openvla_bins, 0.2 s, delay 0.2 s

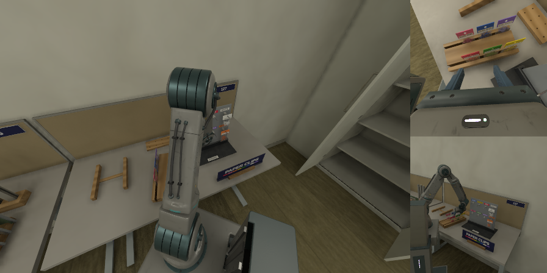R -130 125 765, -57 62 54, -1 -66 75, 69. Base. Head -69 43. Camera 787, 0 -73 -68

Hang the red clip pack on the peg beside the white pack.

118 139 132 129 120 121 160 128 128 128 128 128
